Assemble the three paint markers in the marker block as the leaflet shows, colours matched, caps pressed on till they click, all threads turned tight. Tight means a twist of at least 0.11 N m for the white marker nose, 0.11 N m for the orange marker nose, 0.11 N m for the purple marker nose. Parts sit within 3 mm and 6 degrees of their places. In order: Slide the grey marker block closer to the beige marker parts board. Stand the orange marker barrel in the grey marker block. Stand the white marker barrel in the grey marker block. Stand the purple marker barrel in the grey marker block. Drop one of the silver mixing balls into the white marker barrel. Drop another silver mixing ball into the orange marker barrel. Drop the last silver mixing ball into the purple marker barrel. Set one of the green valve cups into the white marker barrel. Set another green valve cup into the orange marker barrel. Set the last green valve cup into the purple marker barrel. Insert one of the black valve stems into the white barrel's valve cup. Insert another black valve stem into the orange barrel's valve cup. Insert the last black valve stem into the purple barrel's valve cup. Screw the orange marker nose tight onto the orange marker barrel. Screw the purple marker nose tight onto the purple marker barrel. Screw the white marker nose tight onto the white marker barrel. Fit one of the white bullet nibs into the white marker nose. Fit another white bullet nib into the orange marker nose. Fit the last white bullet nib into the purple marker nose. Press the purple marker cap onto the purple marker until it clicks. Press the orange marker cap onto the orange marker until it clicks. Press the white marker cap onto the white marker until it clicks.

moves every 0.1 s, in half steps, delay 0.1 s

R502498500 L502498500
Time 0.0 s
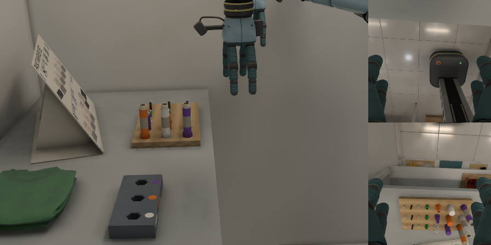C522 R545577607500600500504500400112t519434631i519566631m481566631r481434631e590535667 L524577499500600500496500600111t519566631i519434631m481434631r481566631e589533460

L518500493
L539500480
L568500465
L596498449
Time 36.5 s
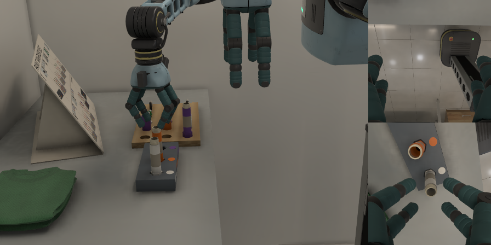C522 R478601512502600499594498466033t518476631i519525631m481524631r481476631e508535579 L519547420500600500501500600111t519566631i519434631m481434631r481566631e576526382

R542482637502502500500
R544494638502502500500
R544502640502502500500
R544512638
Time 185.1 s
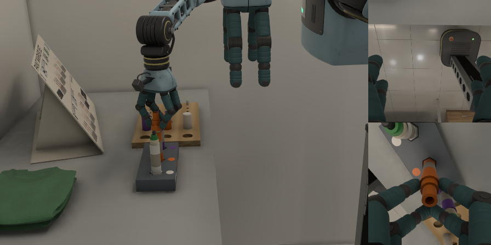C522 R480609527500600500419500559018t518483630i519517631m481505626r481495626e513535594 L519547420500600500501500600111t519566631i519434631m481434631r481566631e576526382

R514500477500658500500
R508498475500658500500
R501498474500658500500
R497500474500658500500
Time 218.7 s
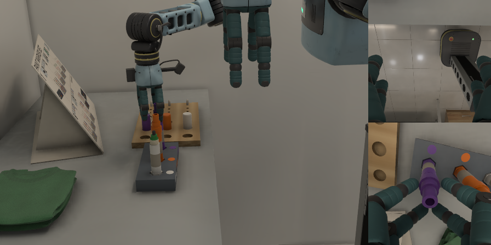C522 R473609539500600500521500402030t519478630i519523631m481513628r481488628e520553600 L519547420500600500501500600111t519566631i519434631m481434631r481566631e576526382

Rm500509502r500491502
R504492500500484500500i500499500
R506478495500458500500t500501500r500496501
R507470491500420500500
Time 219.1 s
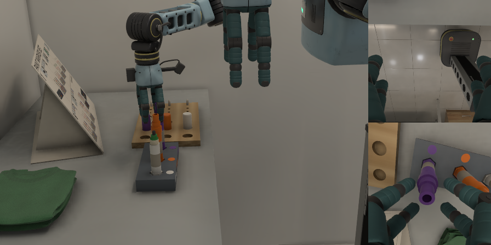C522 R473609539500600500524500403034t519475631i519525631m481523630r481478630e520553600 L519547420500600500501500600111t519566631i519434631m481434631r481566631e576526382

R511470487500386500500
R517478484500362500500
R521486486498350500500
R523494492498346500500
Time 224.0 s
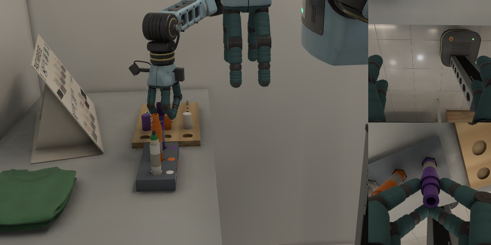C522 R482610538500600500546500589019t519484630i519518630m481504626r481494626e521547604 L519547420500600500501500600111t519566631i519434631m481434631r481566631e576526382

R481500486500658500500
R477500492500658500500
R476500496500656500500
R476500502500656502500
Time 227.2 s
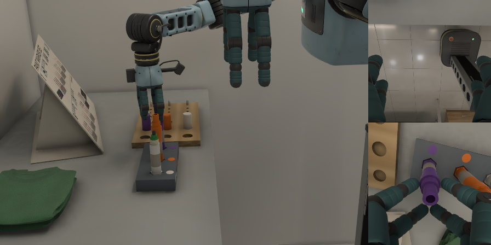C522 R473610540500600500521500402028t519479630i519523631m481509627r481489627e521555599 L519547420500600500501500600111t519566631i519434631m481434631r481566631e576526382

Rm500509503
R504490498500484500500t500500501m500506502r500495502
R505476493500456500500r500497501
R509466489500418500500r500498501
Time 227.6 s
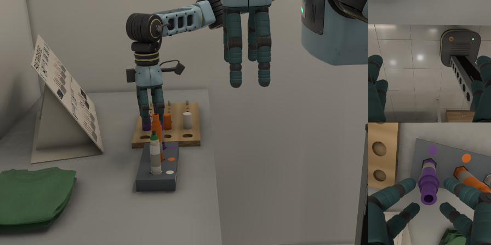C522 R473610540500600500522500403034t519475631i519525631m481522630r481478630e521555599 L519547420500600500501500600111t519566631i519434631m481434631r481566631e576526382

R513468487500384500500
R519476486500360500500m500501500r500499500
R521486488500350500500
R525492491500346500500
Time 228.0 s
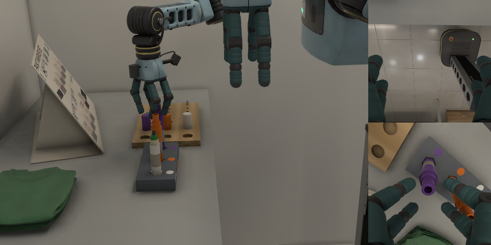C522 R474605537500600500569500427034t519475631i519525631m481524631r481476631e520552599 L519547420500600500501500600111t519566631i519434631m481434631r481566631e576526382

R526498497498344500500
R526498501498344500500
R527500505498344500500
R525500512500344500500
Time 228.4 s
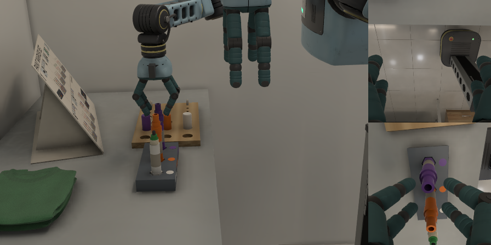C522 R478604536500600500600500504034t519475631i519525631m481524631r481476631e519549601 L519547420500600500501500600111t519566631i519434631m481434631r481566631e576526382

R522498516500344500500
R518498520500344500500
R515498525500344500500
R511500525500344500500
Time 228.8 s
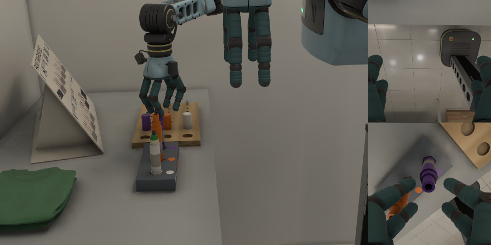C522 R481604538500600500563500577034t519475631i519525631m481524631r481476631e520546604 L519547420500600500501500600111t519566631i519434631m481434631r481566631e576526382

R505500528500344500500
R499500526500342500500
R492498525500342500500
R490500521500344500500
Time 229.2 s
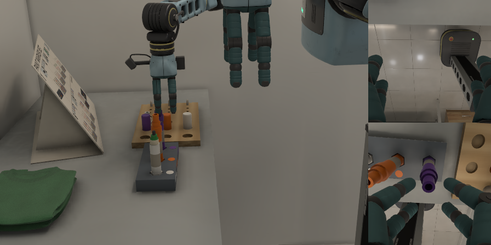C522 R482604542500600500483500599034t519475631i519525631m481524631r481476631e521543607 L519547420500600500501500600111t519566631i519434631m481434631r481566631e576526382

R486498519500344500500
R481506516500344500500
R479518512500344500500
R479528506500356500500
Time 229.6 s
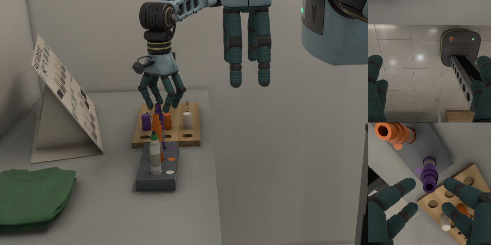C522 R480604545500600500414500552034t519475631i519525631m481524631r481476631e522541609 L519547420500600500501500600111t519566631i519434631m481434631r481566631e576526382

R482530502500374500500
R488526501500408500500
R494514501500446500500
hold
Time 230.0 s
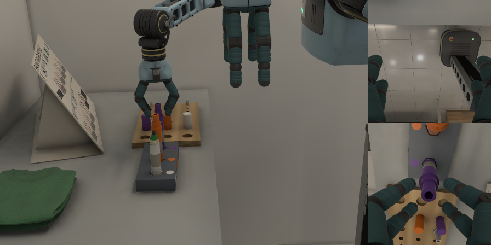C522 R476609545500600500401500483034t519475631i519525631m481524631r481476631e521542607 L519547420500600500501500600111t519566631i519434631m481434631r481566631e576526382

hold
hold
hold
Rt500508500i500493500m500493500r500507500
R500500500t500513499i500488500m500489500r500512500
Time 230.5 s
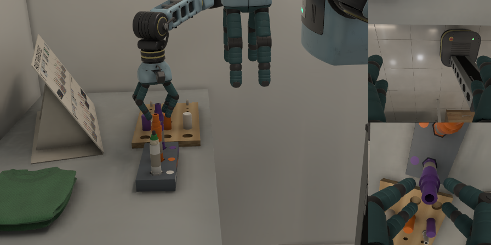C522 R476610545500600500404500472034t519475631i519525631m481524631r481476631e520542607 L519547420500600500501500600111t519566631i519434631m481434631r481566631e576526382

Rt500513499i500488500m500489500
Rt500501500i500497500m500496500r500502500
Rt500509496i500483493m500489495r500511495
Rt500518491i500470484m500477487r500523487
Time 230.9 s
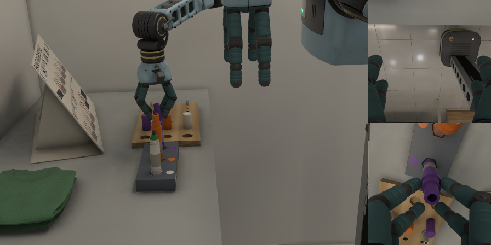C522 R476610545500600500404500473021t519483632i519520632m481514631r481486631e520542606 L519547420500600500501500600111t519566631i519434631m481434631r481566631e576526382

R504500502498506500500t500525487i500463478m500471481r500530481
R506500503498530500500i500465479m500479486r500522485
R513498505500560500500t500526487i500463478m500478486r500523486
R519498504500596500500
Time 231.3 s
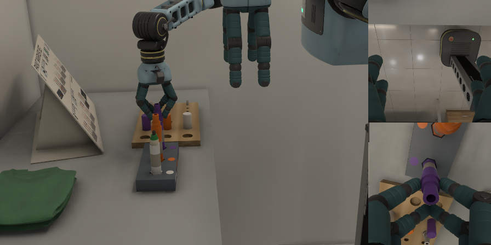C522 R476610545500600500403500476018t519484631i519518631m481505626r481495626e520542607 L519547420500600500501500600111t519566631i519434631m481434631r481566631e576526382

R524498502500622500500
R526500495500638500500
R525500491500646500500
R523500488500650500500e502510498
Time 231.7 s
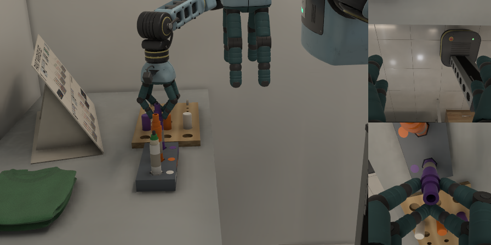C522 R479610545500600500406500533018t519484631i519518631m481505626r481495627e522543608 L519547420500600500501500600111t519566631i519434631m481434631r481566631e576526382

R521500484500650500500
R516500480500650500500
R512500477500650500500
R506500475500650500500
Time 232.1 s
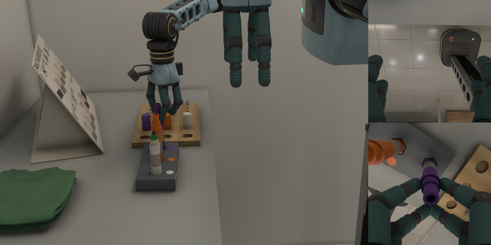C522 R482610543500600500460500591018t519484631i519518631m481505626r481495627e522545608 L519547420500600500501500600111t519566631i519434631m481434631r481566631e576526382

R499500474500650500500
R496500476500650500500
R490498479500650500500
R486500481500650500500
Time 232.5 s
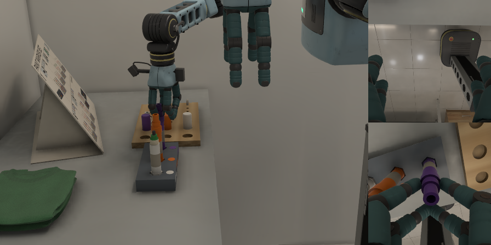C522 R482610539500600500539500592018t519484631i519518631m481505626r481495627e521549604 L519547420500600500501500600111t519566631i519434631m481434631r481566631e576526382

R482500486500650500500
R479500490500650502500
R477500494500650502500
R478498500500650502500
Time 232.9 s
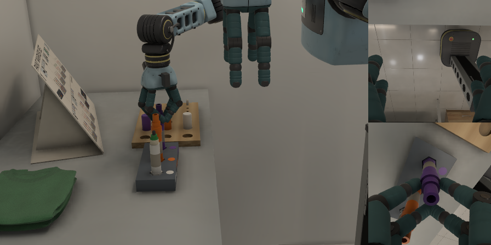C522 R479610536501600500594499534018t519484631i519518631m481505626r481495627e520552600 L519547420500600500501500600111t519566631i519434631m481434631r481566631e576526382

R478500504500650500500
R479500510500650500500
R481500514500646500500
R485500516500630500500
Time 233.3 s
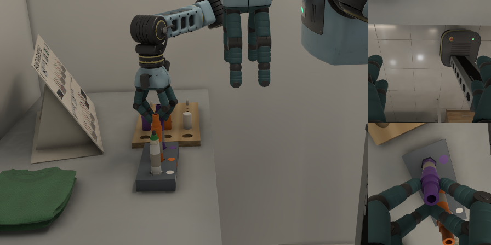C522 R475610536501600500589500455018t519484631i519518631m481505626r481495627e520555598 L519547420500600500501500600111t519566631i519434631m481434631r481566631e576526382

R492498517500606500500
R497498512500568500500
hold
R500498502500514502500
